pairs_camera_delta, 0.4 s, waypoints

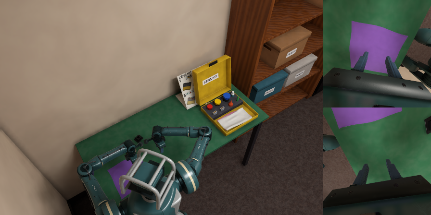R -14 285 1885, 7 64 77, -50 -64 58, 50. L -187 371 1829, 6 65 76, 51 64 -58, 50. Base. Camera 1764, -7 -64 -77

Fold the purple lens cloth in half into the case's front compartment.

L: rotation rx=+0.0 ry=+0.1 rz=+0.0 | base forward=+0 left=+19 turn_left=+0.0
